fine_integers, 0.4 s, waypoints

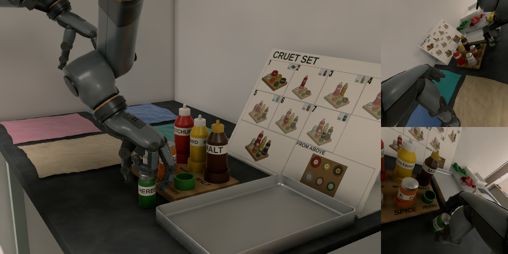R 452 -216 58, 0 0 -100, 66 -75 0, 53, tips 16 12 124, 27 82 125, 6 82 125, -13 40 66. L 474 171 224, 2 0 -100, -82 58 -1, 96, tips 17 13 122, 29 -106 123, 6 -107 125, -18 -107 121. Base. Camera 107 -919 390, 51 81 -28, 85 -53 1
45162,-21554,5841,-29349,-11163,-80,5316,1632,1205,12372,2672,8164,12481,560,8178,12513,-1311,4020,6638,47357,17068,22443,-14384,27741,-75,9600,1687,1265,12195,2906,-10599,12349,560,-10691,12459,-1799,-10702,12099,0,0,0

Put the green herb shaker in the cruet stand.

45181,-21518,5816,-29343,-11172,-107,4362,1632,1705,12372,2672,7664,12481,560,7578,12513,-1330,4018,6649,47360,17068,22440,-14385,27743,-74,9600,1685,1264,12196,2906,-10599,12349,560,-10691,12459,-1799,-10702,12099,15,0,1
